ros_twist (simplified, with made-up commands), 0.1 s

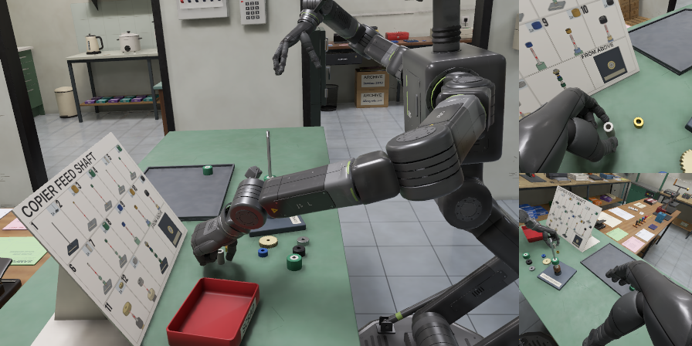R 375 -192 338, -16 39 -91, 92 39 0, 96, tips 15 -12 123, 21 106 124, 4 106 125, -13 107 122, -28 104 102. L 553 328 22, -5 -42 -91, -99 13 0, 14, tips 15 -27 124, 15 -68 125, 6 -43 74, -10 -41 66, -21 -39 59. Base. Camera 364 1199 540, 10 -93 -35, -99 -8 -6

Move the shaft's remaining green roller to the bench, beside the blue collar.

right_twist: {linear: {x: 0.000, y: 0.000, z: 0.000}, angular: {x: 0.00, y: 0.00, z: 0.00}}
right_gripper: {position: 0.096}
right_thumb: {thumb_x: 0.000, thumb_y: 0.000, thumb_z: 0.000}
right_index: {index_x: 0.000, index_y: 0.000, index_z: 0.000}
right_middle: {middle_x: 0.000, middle_y: 0.000, middle_z: 0.000}
right_ring: {ring_x: 0.000, ring_y: 0.000, ring_z: 0.000}
right_little: {little_x: 0.000, little_y: 0.000, little_z: 0.000}
left_twist: {linear: {x: 0.001, y: -0.005, z: 0.067}, angular: {x: 0.00, y: 0.00, z: 0.00}}
left_gripper: {position: 0.015}
left_thumb: {thumb_x: -0.001, thumb_y: 0.015, thumb_z: 0.000}
left_index: {index_x: 0.001, index_y: -0.017, index_z: 0.000}
left_middle: {middle_x: 0.000, middle_y: 0.000, middle_z: 0.000}
left_ring: {ring_x: 0.000, ring_y: 0.000, ring_z: 0.000}
left_little: {little_x: 0.000, little_y: 0.000, little_z: 0.000}
cmd_vel: {linear: {x: 0.000, y: 0.000}, angular: {z: 0.00}}
